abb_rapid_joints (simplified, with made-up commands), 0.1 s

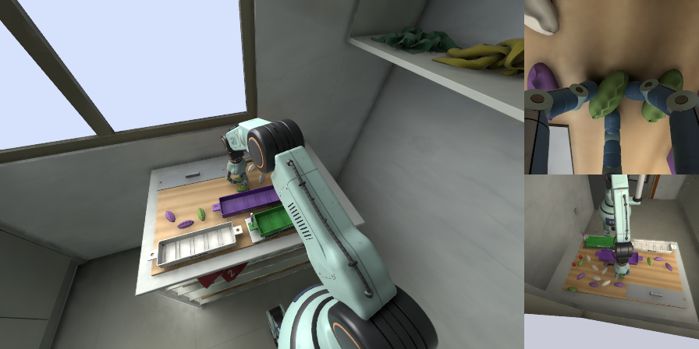R joints -10 57 66 -2 50 -140, 621 110 847, 2 -1 -100, -88 47 -2, 31, tips 0 -24 146, 20 12 145, -19 12 145. Torso joints 302. Base. Camera 44 185 1552, 62 -21 -76, -32 -95 0
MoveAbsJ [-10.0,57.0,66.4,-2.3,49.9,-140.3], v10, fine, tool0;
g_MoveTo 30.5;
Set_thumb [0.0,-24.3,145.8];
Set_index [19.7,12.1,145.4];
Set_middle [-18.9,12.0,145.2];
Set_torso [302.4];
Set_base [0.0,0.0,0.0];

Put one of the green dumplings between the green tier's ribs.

g_MoveTo 14.6;
Set_thumb [0.0,-16.7,142.7];
Set_index [12.2,6.8,142.3];
Set_middle [-12.7,7.0,142.5];
Set_base [0.0,-0.3,0.0];
